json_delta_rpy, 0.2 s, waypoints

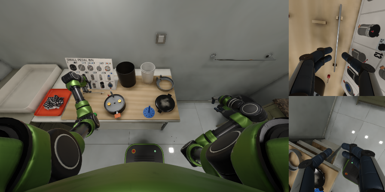R 404 -498 1037, 32 -15 -94, -87 -45 -22, 24, tips 0 -21 145, 12 20 146, -12 20 146. L 620 501 927, 0 0 -100, 100 0 0, 24, tips 0 21 145, 12 -20 147, -12 -20 147. Base. Head 0 58. Camera 102 0 1643, 53 0 -85, 0 -100 0

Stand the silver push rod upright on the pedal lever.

{"right": {"position": {"x": 0.1, "y": 0.4, "z": 0.2}, "grip": 0.20, "thumb": {"thumb_x": 0.0, "thumb_y": -0.2, "thumb_z": -0.2}, "index": {"index_x": 0.0, "index_y": 0.3, "index_z": -0.1}, "middle": {"middle_x": 0.0, "middle_y": -0.2, "middle_z": 0.0}}, "left": {"position": {"x": 0.0, "y": 18.2, "z": -26.9}, "rotation": {"roll": 0.0, "pitch": -0.1, "yaw": 0.0}, "thumb": {"thumb_x": 0.0, "thumb_y": 0.1, "thumb_z": -0.4}, "index": {"index_x": 0.0, "index_y": -0.1, "index_z": -0.3}, "middle": {"middle_x": 0.0, "middle_y": -0.1, "middle_z": -0.3}}}
